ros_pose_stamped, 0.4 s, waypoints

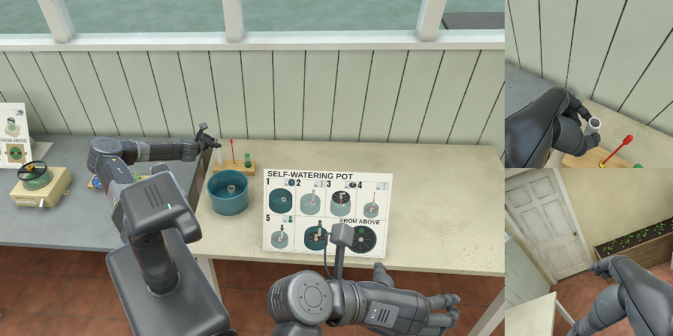R 321 -310 595, 78 26 -56, 36 -93 7, 96, tips 15 -12 123, 21 106 124, 4 106 125, -13 107 122, -28 104 102. L 431 691 154, 76 0 -64, 0 -100 0, 9, tips 15 -29 125, 15 -63 126, 6 -43 75, -10 -40 66, -21 -39 59. Base. Camera -38 -465 1173, 35 64 -69, 85 -53 -6
right_pose: {position: {x: 0.3209, y: -0.3102, z: 0.5952}, orientation: {x: -0.866, y: -0.178, z: -0.464, w: 0.055}}
right_gripper: {position: 0.0960}
right_thumb: {thumb_x: 0.0149, thumb_y: -0.0120, thumb_z: 0.1231}
right_index: {index_x: 0.0211, index_y: 0.1056, index_z: 0.1242}
right_middle: {middle_x: 0.0039, middle_y: 0.1063, middle_z: 0.1253}
right_ring: {ring_x: -0.0126, ring_y: 0.1067, ring_z: 0.1216}
right_little: {little_x: -0.0282, little_y: 0.1044, little_z: 0.1022}
left_pose: {position: {x: 0.4305, y: 0.6906, z: 0.1543}, orientation: {x: -0.907, y: -0.001, z: -0.422, w: 0.000}}
left_gripper: {position: 0.0088}
left_thumb: {thumb_x: 0.0152, thumb_y: -0.0295, thumb_z: 0.1248}
left_index: {index_x: 0.0154, index_y: -0.0633, index_z: 0.1259}
left_middle: {middle_x: 0.0060, middle_y: -0.0433, middle_z: 0.0745}
left_ring: {ring_x: -0.0101, ring_y: -0.0401, ring_z: 0.0663}
left_little: {little_x: -0.0214, little_y: -0.0389, little_z: 0.0595}
base: {forward: 0.0000, left: 0.0000, turn_left: 0.000}

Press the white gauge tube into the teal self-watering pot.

right_pose: {position: {x: 0.3208, y: -0.3110, z: 0.5951}, orientation: {x: -0.866, y: -0.177, z: -0.464, w: 0.055}}
left_pose: {position: {x: 0.4303, y: 0.6886, z: 0.1876}, orientation: {x: -0.907, y: -0.001, z: -0.422, w: 0.000}}
left_gripper: {position: 0.0000}
left_thumb: {thumb_x: 0.0162, thumb_y: -0.0365, thumb_z: 0.1228}
left_index: {index_x: 0.0164, index_y: -0.0563, index_z: 0.1239}
left_middle: {middle_x: 0.0061, middle_y: -0.0435, middle_z: 0.0700}
left_ring: {ring_x: -0.0101, ring_y: -0.0401, ring_z: 0.0618}
left_little: {little_x: -0.0204, little_y: -0.0400, little_z: 0.0554}
